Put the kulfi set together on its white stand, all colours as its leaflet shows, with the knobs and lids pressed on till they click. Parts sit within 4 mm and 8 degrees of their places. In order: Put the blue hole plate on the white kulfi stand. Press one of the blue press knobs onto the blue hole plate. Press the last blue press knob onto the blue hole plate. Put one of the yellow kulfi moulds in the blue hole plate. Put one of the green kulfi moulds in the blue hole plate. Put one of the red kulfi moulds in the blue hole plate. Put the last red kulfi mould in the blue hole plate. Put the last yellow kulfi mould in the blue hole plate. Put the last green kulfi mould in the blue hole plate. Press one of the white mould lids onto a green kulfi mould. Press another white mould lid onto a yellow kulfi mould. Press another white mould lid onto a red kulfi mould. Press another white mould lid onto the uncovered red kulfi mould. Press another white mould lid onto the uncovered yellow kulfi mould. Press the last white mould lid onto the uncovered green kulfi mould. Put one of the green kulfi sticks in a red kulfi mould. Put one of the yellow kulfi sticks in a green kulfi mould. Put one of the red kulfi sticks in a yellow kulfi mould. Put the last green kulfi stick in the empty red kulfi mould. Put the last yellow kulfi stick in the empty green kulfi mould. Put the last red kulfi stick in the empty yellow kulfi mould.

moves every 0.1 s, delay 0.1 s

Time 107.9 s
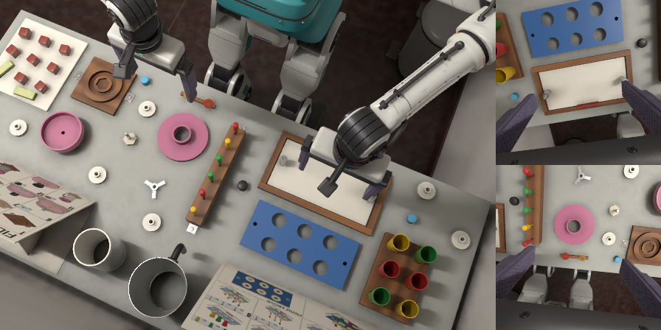C573 R457731366500600500410500544128e408675421 L545742317500600500410500544128e602662365

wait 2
L503499499
L507498499
L511497498499500500500
L515496498e508498507
L519495498499500499500e509497509
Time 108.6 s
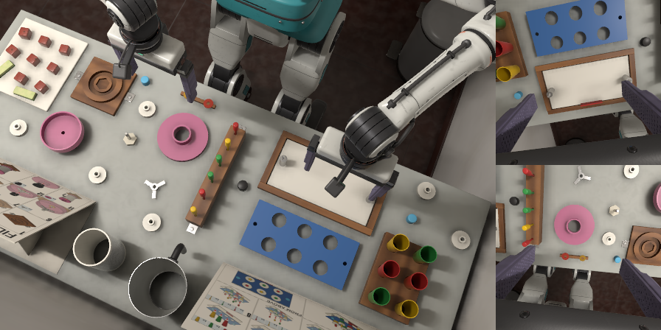C573 R457731366500600500410500544128e408675421 L548741317500600499410500545128e604663366

L522495498e511499510
L525495499499500499500e514500512
L528495500e516501513
L531496502500501500500e518503514
L532497503500502500500e519505515
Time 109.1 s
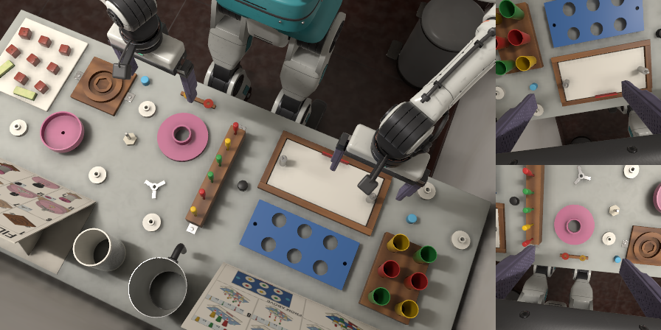C573 R457731366500600500410500544128e408675421 L562738316501600498411502545128e611663372

L532499505500502500500e520507516
L532501507501503501500e520509516
L530503509502504502500e520511516
L528506511502504502500e519514515
L525510513503505503500e519517514
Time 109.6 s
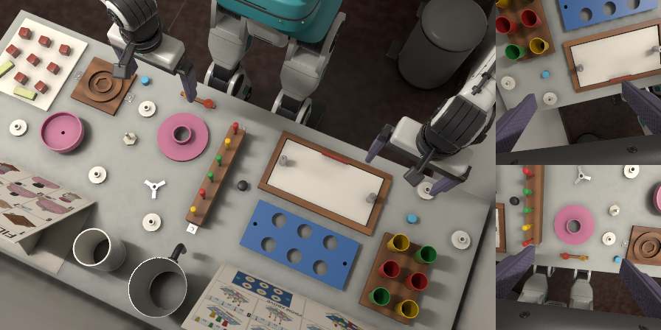C573 R457731366500600500410500544128e408675421 L579738320497600499413498550128e623668381

L521513514503507503500e518521512
L515515514503509504500e516522510
L510517516504511505500e514524508
L505518516504512505500e512526505
L499520515504514506500e509528501
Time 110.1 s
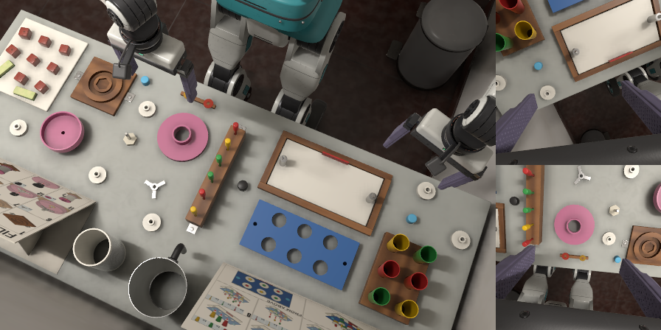C573 R457731366500600500410500544128e408675421 L587746328488599506423487563128e633680388

L493520514504516506500e507528499
L488519513503517506500e504529495
L484518509501517506500e502529493
L481518503500516506500e499527489
L477516500499515505500e496523486
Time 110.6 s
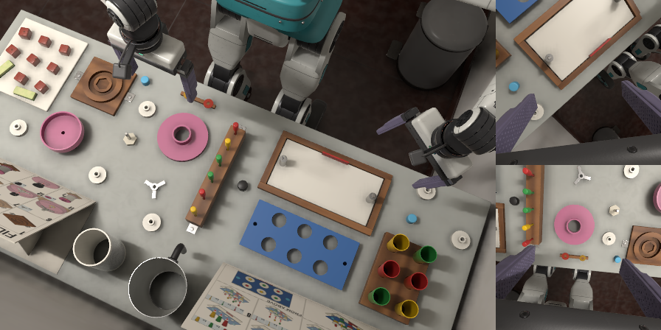C573 R457731366500600500410500544128e408675421 L582757334480597515448476582128e636695387

L475514498498516504500e493521484
L473512498497517504500e491519483
Re501499500 L473509497496517503500e490514482
L473506496496518502500e489510481
L472504495495519501500e486507479
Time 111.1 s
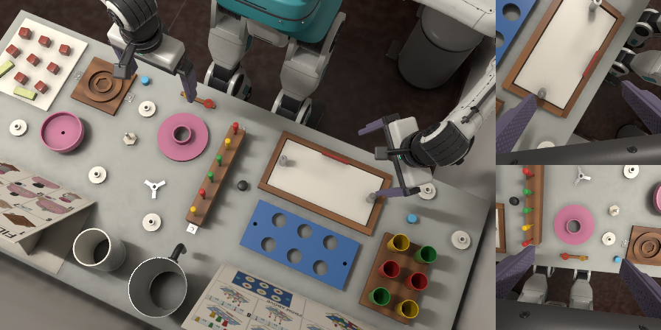C573 R457731366500600500410500544128e408675422 L570763333478596518474477594128e632706378

Re500499500 L474503495495518500500e486503481
L477500496495517500500e487500482
L480498495494516499500e487496483
L482497495494515498500e488494485
L484496494494515497500e487494485
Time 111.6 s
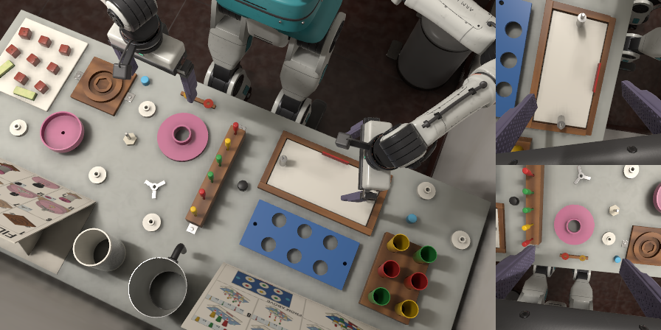C573 R457731366500600500410500544128e408675422 L555764330485598514511487599128e624707368

L487496494494514497500e488492487
Re500498500 L489495494494512497500e489490490
L491495495495511497500e490490492
L493495495495509496500e490490492
L495494494496508496500e491490493
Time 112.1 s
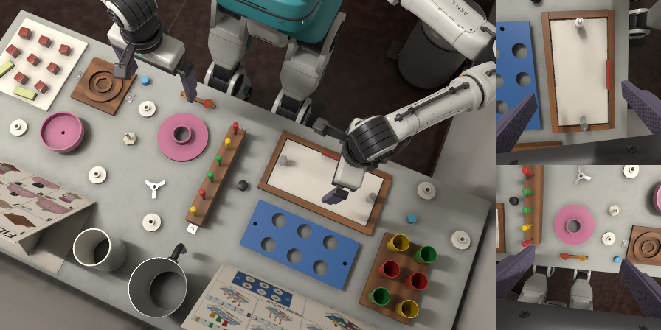C573 R457731366500600500410500544128e408675422 L549761327494600507534496594128e618703361

L496495495496507497500e493491495
L497496496497505498500e494493496
L498497497498504498500e496496497
L499498498498503498500
L499499499499502499500
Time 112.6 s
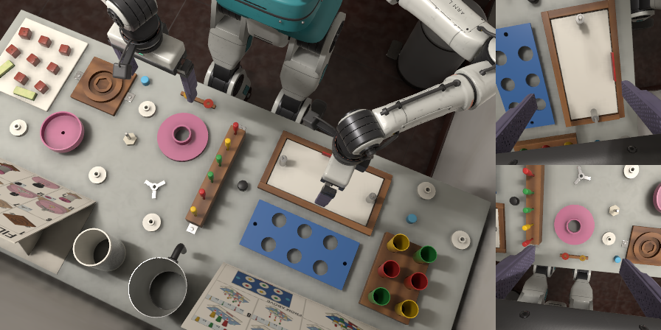C573 R457731366500600500410500544128e408674422 L547759325500600501543499590128e614698358

hold
hold
hold
B497500506
B491500518
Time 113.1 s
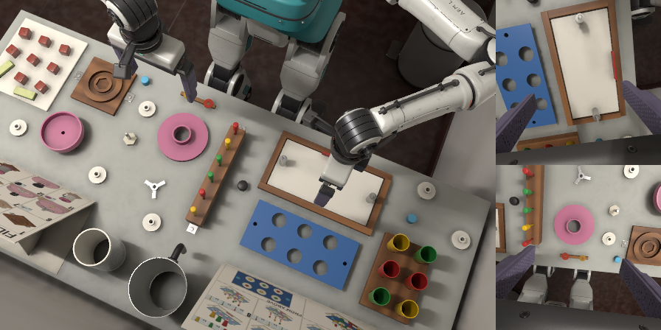C573 R457731366500600500410500544128e408675422 L547759325500600500545500590128e613698358

B484500532
R502499501 L503499501 B478499546
R502499500 B473498557
B469498565
B466498570
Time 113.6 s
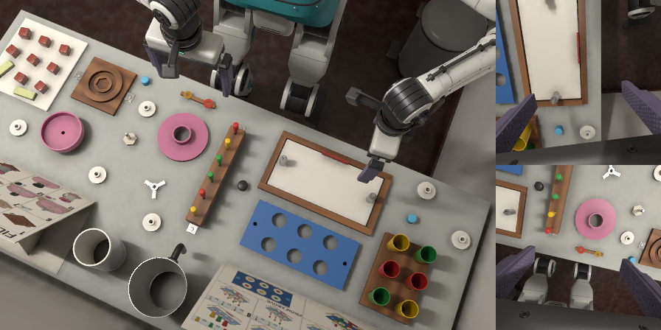C573 R477731367500600500404500529128e418675416 L572759341500600501530500596128e630698381

L501500501 B465498572
B466498571
R500500500 B468498567
B472498560
B477498549
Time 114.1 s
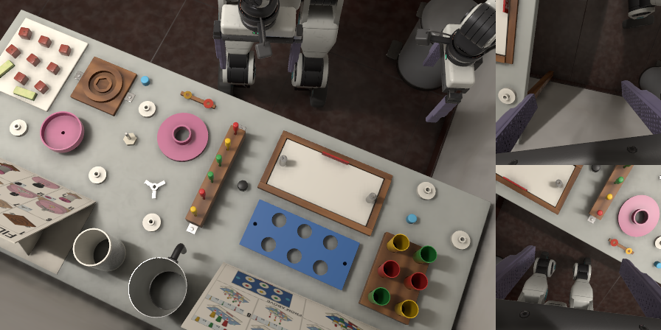C573 R506731376500600500400500506128e439674408 L604759374500600500506500600128e652698431

L499500499 B483499536
R498501499 B489500522
L499500498 B497500509
L499500498 B508500501
B520500499
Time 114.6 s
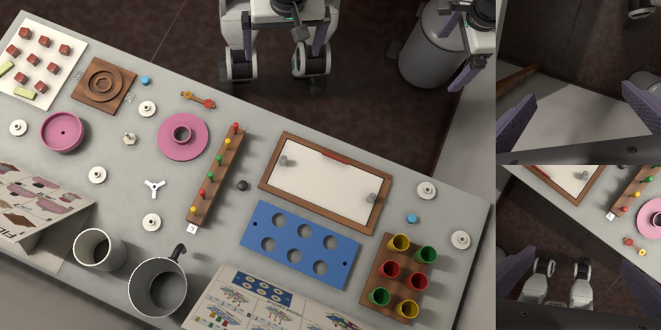C573 R519731383500600500400500494128e448674407 L617758392500600500494500600128e658698455

R499501498 B533500500
B544500500
B553500500
B558500500
B561500500
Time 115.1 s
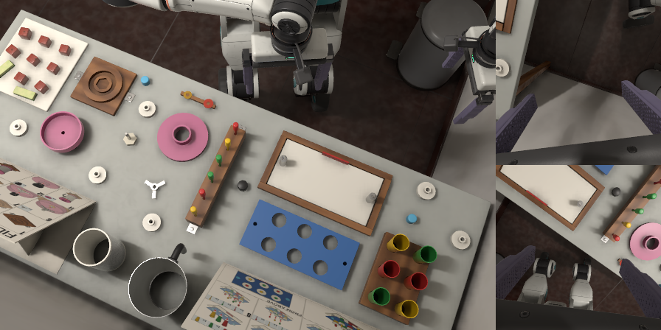C573 R519731360500600500400500494128e449674388 L618758369500600500494500600128e658698435

B562500500
B559500500
B553500500
B545500500
B534500500
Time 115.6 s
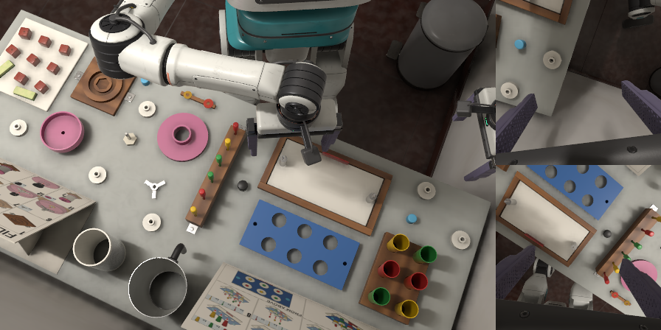C573 R521731328500600500400500494128e451675355 L620759337500600501494499600128e660698402

B522500500
hold
B500500493
B497500480
L499500500 B497501465
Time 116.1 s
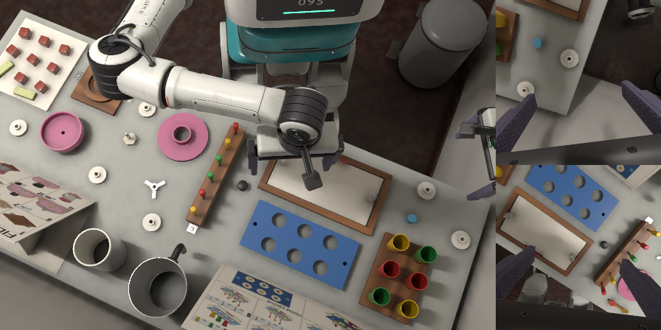C573 R521731321500600500400500494128e451675345 L620759329500600501495499600128e661698391

L498501498 B496501451
B495500440
R499500501 L499499500 B494500433
B494500430
R499500500 B494501430
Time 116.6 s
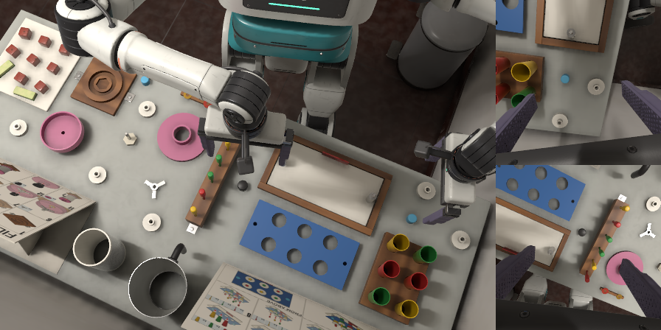C573 R497731328500600500401500516128e436675364 L595759314500600500517500599128e651698369

B494501433
B495500440
B496500450
B497500463
R501500499 L501500500 B498500478
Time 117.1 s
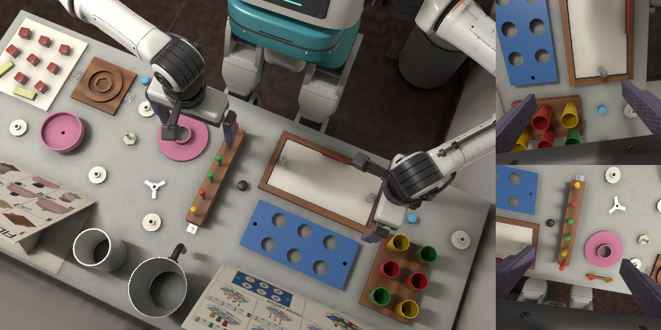C573 R475731340500600500408500538128e423675391 L567759305500600501538499592128e633698344

R502500499 L502500500
L502500500
L501501500
hold
hold
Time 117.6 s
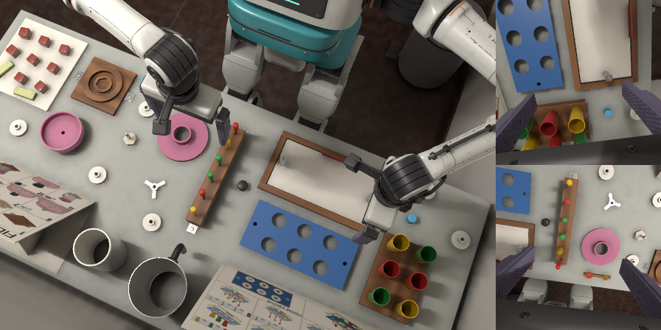C573 R473731342500600500408500540128e422675396 L565759305500600500540500591128e630698341

hold
hold
L487504495
L474508490
L463511486
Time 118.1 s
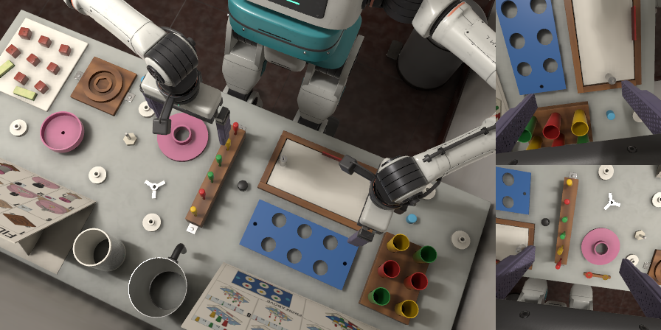C573 R473731342500600500408500540128e422675396 L561760303500600500540500591128e628698340

L458512484
L455514484
L456516484
L460521485
L466526487e467508489
